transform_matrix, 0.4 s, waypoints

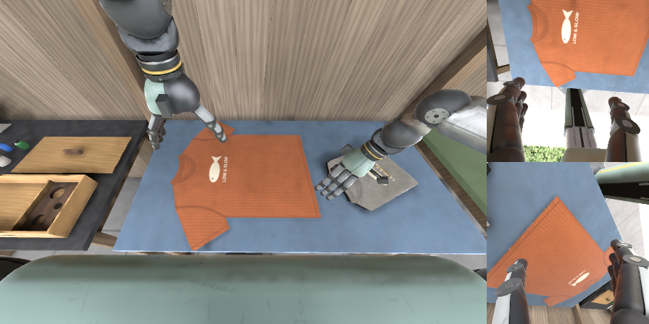R 401 -305 1037, -6 37 -93, -77 57 28, 126, tips 0 -75 145, 23 74 147, 0 74 147, -23 74 147. L 391 125 1262, 0 0 -100, 0 -100 0, 126, tips 0 76 145, 23 -74 147, 0 -74 147, -23 -74 147. Base. Head 0 55. Camera 126 -2 1540, 57 0 -82, 0 -100 0
right matrix: -0.638 -0.768 -0.063 0.401 -0.729 0.575 0.373 -0.305 -0.250 0.284 -0.926 1.037; gripper: 0.126; thumb: 0.000 -0.075 0.145; index: 0.023 0.074 0.147; middle: 0.000 0.074 0.147; ring: -0.023 0.074 0.147
left matrix: 1.000 0.001 -0.003 0.391 0.001 -1.000 0.001 0.125 -0.003 -0.001 -1.000 1.262; gripper: 0.126; thumb: 0.000 0.076 0.145; index: 0.023 -0.074 0.147; middle: 0.000 -0.074 0.147; ring: -0.023 -0.074 0.147
base: 0.000 0.000 0.000
head: 0.001 0.961

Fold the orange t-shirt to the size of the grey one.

right matrix: -0.380 -0.923 -0.064 0.415 -0.902 0.355 0.247 -0.288 -0.205 0.152 -0.967 1.030
left matrix: 1.000 0.001 -0.002 0.391 0.001 -1.000 0.000 0.124 -0.002 0.000 -1.000 1.262
base: 0.000 0.000 -0.001
head: -0.001 0.961
